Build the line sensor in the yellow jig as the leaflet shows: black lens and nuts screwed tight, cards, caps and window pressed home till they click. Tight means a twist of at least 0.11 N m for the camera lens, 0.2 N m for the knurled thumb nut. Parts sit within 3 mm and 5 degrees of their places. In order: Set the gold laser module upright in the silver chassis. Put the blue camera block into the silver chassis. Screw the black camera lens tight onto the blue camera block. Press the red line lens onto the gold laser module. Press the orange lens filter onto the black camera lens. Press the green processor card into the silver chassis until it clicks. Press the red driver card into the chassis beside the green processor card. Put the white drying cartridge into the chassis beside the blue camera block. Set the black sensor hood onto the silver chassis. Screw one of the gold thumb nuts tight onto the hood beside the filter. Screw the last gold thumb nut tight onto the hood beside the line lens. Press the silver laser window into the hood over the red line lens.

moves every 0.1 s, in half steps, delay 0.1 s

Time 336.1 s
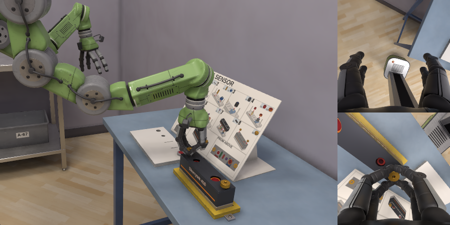C522 R526629484500600500410500545000t519495646i518505645m482507646r482497645e452583473 L421605623521598500569485430126t518574647i518426647m482426647r482574647e372578564

R498498501500616500500
R498498501500616500500
R497496499500616500500
R498496501500616500500
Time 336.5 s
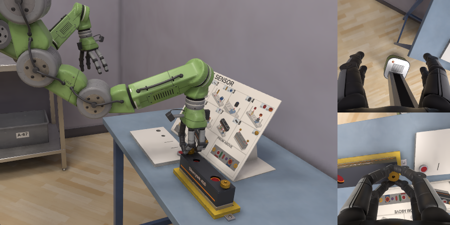C522 R526629484500600500476500597000t519495646i518505645m482507646r482497645e453586473 L421605623521598500569485430126t518574647i518426647m482426647r482574647e372578564

R498498501500618500500
R497498499500616500500
R497498499500616500500
R498496501500616500500
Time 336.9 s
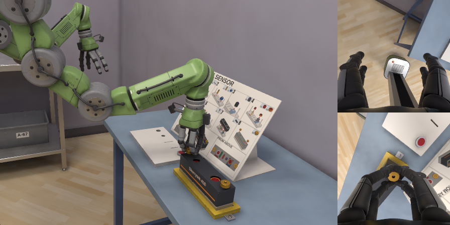C522 R527629484500600500559500580000t519495646i518505645m482507646r482497645e453588473 L421605623521598500569485430126t518574647i518426647m482426647r482574647e372578564

R496496500499616498500
R496498500499616498500
R497498502502616499500
R497496502502616499500
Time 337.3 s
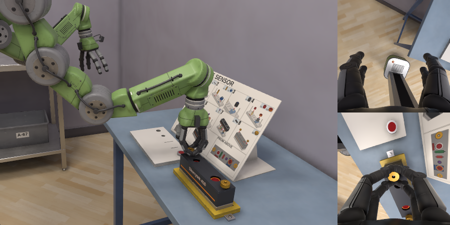C522 R527629484500600500600500507000t519495646i518505645m482507646r482497645e454590473 L421605623521598500569485430126t518574647i518426647m482426647r482574647e372578564

R497496502500616500500
R498498501500590500500
R498498501500544500500
R497496502500512500500
